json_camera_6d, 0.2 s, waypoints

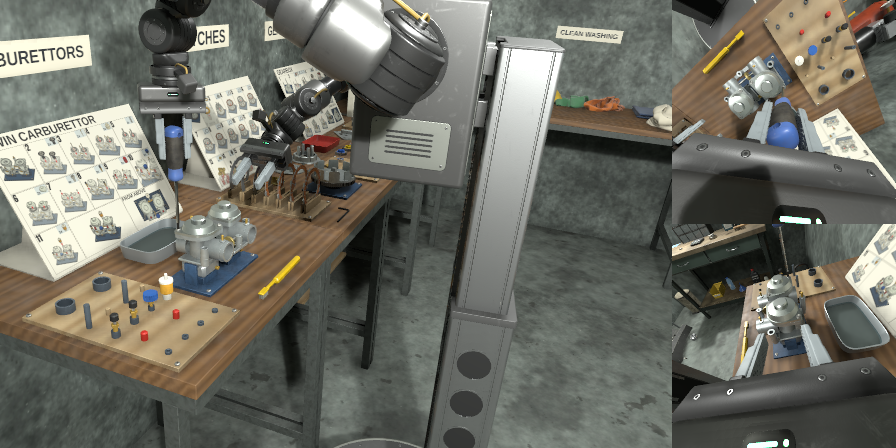R -199 -97 1250, -36 70 -61, -93 -20 32, 48. L -294 -132 1013, -5 93 36, -94 8 -34, 33. Base. Camera 1428, 6 -92 -40
{"right": {"position": [-0.199, -0.097, 1.250], "rotation": [-0.101, -0.682, -0.725, -0.928, -0.197, 0.316], "gripper": 0.048}, "left": {"position": [-0.294, -0.132, 1.013], "rotation": [0.349, 0.356, -0.867, -0.936, 0.081, -0.343], "gripper": 0.033}, "base": [0.000, 0.000, 0.000]}

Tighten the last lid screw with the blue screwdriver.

{"right": {"position": [-0.200, -0.098, 1.251], "rotation": [-0.102, -0.682, -0.725, -0.928, -0.197, 0.316], "gripper": 0.048}, "left": {"position": [-0.295, -0.129, 1.015], "rotation": [0.305, 0.358, -0.882, -0.951, 0.065, -0.303], "gripper": 0.000}, "base": [0.000, 0.000, -0.001]}
